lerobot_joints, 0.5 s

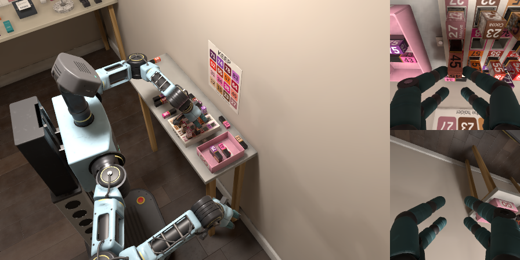R joints 88 115 -76 122 107 -74 -110, 373 -433 186, 41 22 -88, -48 88 0, 27, tips 19 -22 131, 19 21 131, -19 21 131, -19 -21 131. L joints 79 24 -81 107 54 -94 -5, 501 33 106, 45 3 -89, -11 99 -2, 18, tips 19 17 131, 19 -17 131, -19 -17 131, -19 17 131. Torso joints 586. Base. Camera 123 -836 1228, 23 58 -78, 91 -42 -4
{"right_j1.pos": 88.3, "right_j2.pos": 114.5, "right_j3.pos": -75.7, "right_j4.pos": 122.3, "right_j5.pos": 107.0, "right_j6.pos": -74.1, "right_j7.pos": -110.4, "right_grip.pos": 24, "right_thumb_x.pos": 18.6, "right_thumb_y.pos": -21.5, "right_thumb_z.pos": 131.1, "right_index_x.pos": 18.6, "right_index_y.pos": 21.5, "right_index_z.pos": 131.4, "right_middle_x.pos": -18.6, "right_middle_y.pos": 21.5, "right_middle_z.pos": 131.4, "right_ring_x.pos": -18.6, "right_ring_y.pos": -21.5, "right_ring_z.pos": 131.4, "left_j1.pos": 78.7, "left_j2.pos": 24.2, "left_j3.pos": -80.6, "left_j4.pos": 107.3, "left_j5.pos": 54.3, "left_j6.pos": -94.4, "left_j7.pos": -4.6, "left_grip.pos": 16, "left_thumb_x.pos": 18.6, "left_thumb_y.pos": 17.3, "left_thumb_z.pos": 130.7, "left_index_x.pos": 18.6, "left_index_y.pos": -16.9, "left_index_z.pos": 131.0, "left_middle_x.pos": -18.6, "left_middle_y.pos": -17.0, "left_middle_z.pos": 130.8, "left_ring_x.pos": -18.6, "left_ring_y.pos": 17.2, "left_ring_z.pos": 130.9, "t1.pos": 585.6, "forward.pos": 0.0, "left.pos": 0.0, "turn_left.pos": 0.0}

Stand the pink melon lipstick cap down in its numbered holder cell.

{"right_j1.pos": 88.3, "right_j2.pos": 114.5, "right_j3.pos": -75.7, "right_j4.pos": 122.3, "right_j5.pos": 107.0, "right_j6.pos": -74.1, "right_j7.pos": -110.4, "right_grip.pos": 24, "right_thumb_x.pos": 18.6, "right_thumb_y.pos": -21.5, "right_thumb_z.pos": 130.7, "right_index_x.pos": 18.6, "right_index_y.pos": 21.4, "right_index_z.pos": 131.5, "right_middle_x.pos": -18.6, "right_middle_y.pos": 21.4, "right_middle_z.pos": 131.5, "right_ring_x.pos": -18.6, "right_ring_y.pos": -21.4, "right_ring_z.pos": 131.5, "left_j1.pos": 76.5, "left_j2.pos": 24.5, "left_j3.pos": -82.4, "left_j4.pos": 108.3, "left_j5.pos": 51.8, "left_j6.pos": -93.1, "left_j7.pos": -3.0, "left_grip.pos": 14, "left_thumb_x.pos": 18.5, "left_thumb_y.pos": 15.9, "left_thumb_z.pos": 131.1, "left_index_x.pos": 18.6, "left_index_y.pos": -14.7, "left_index_z.pos": 131.4, "left_middle_x.pos": -18.6, "left_middle_y.pos": -16.6, "left_middle_z.pos": 130.8, "left_ring_x.pos": -18.6, "left_ring_y.pos": 16.7, "left_ring_z.pos": 130.9, "t1.pos": 585.6, "forward.pos": 0.0, "left.pos": 0.0, "turn_left.pos": 0.0}
